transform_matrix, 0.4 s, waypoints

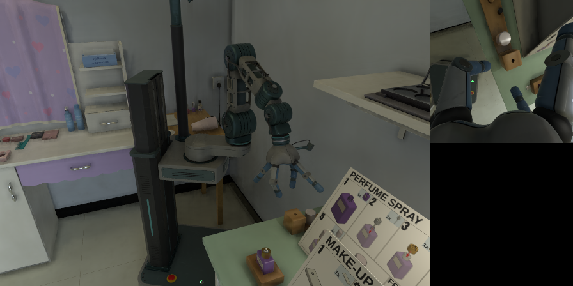R 413 -258 133, 17 -25 -95, -57 -82 11, 67, tips 0 -42 158, 124 0 138, 0 44 158, -124 0 138. Base. Camera 306 -1122 731, -14 88 -45, 99 16 -1
matrix: 0.806 -0.566 0.175 0.413 -0.521 -0.817 -0.247 -0.258 0.282 0.108 -0.953 0.133; gripper: 0.067; thumb: 0.000 -0.042 0.158; index: 0.124 0.000 0.138; middle: 0.000 0.044 0.158; ring: -0.124 0.000 0.138
base: 0.000 0.000 0.000

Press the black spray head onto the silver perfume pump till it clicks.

matrix: 0.928 -0.345 0.143 0.501 -0.327 -0.936 -0.134 -0.240 0.180 0.077 -0.981 0.115; gripper: 0.030; thumb: 0.000 -0.023 0.158; index: 0.124 0.000 0.139; middle: 0.000 0.024 0.158
